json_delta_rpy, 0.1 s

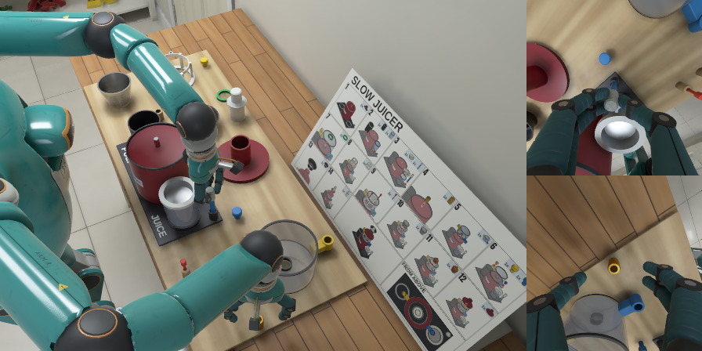R 392 -448 70, -2 2 -100, -86 51 3, 80, tips 0 -49 146, 12 48 147, -12 48 147. L 413 -166 119, 4 4 -100, -71 -70 -5, 10, tips 0 13 145, 12 -14 146, -12 -14 146. Base. Camera 217 -823 1007, 28 56 -78, 89 -45 0

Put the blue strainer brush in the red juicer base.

{"right": {"grip": 0.52, "thumb": {"thumb_x": 0.0, "thumb_y": 1.6, "thumb_z": 0.0}, "index": {"index_x": 0.0, "index_y": -4.3, "index_z": 0.0}, "middle": {"middle_x": 0.0, "middle_y": -4.0, "middle_z": 0.0}}, "left": {"grip": 0.12, "thumb": {"thumb_x": 0.0, "thumb_y": 1.5, "thumb_z": 0.2}, "index": {"index_x": 0.0, "index_y": -1.3, "index_z": 0.1}, "middle": {"middle_x": 0.0, "middle_y": -1.3, "middle_z": 0.1}}}
